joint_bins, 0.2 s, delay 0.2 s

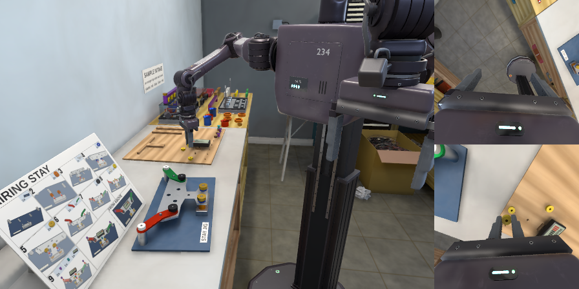R joints 84 121 -109 116 -66 -8 99, 193 -521 960, 0 0 -100, -28 -96 0, 20. L joints -25 138 34 104 -76 40 134, 460 302 1248, 0 0 -100, 0 -100 0, 110. Torso joints 852. Base. Camera 880 429 1441, -62 -69 -39, -74 67 -2

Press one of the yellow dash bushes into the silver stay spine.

132 102 129 135 122 125 154 1 128 128 128 128 128 128 128 255 128 128 128 128
